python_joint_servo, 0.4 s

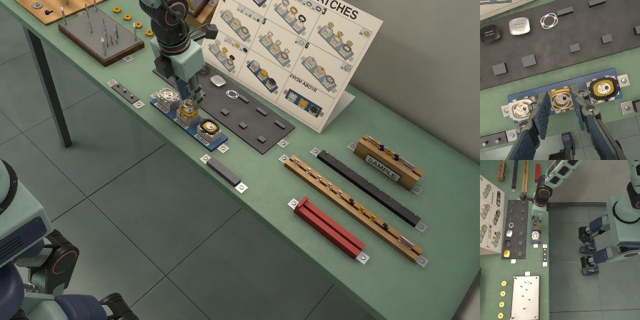R joints -3 28 -3 119 6 18 -5, 520 -1 902, 25 0 -97, 0 -100 0, 32. Torso joints 371. Base. Camera -3 -536 1616, 51 36 -78, 67 -73 11
arm.servo_j([-0.045, 0.489, -0.057, 2.078, 0.096, 0.319, -0.092])
arm.gripper.move(0.032)
torso.move(0.371)
base.move(0.000, 0.000, 0.000)

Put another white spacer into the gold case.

arm.servo_j([-0.040, 0.505, -0.052, 2.080, 0.099, 0.302, -0.096])
arm.gripper.move(0.029)
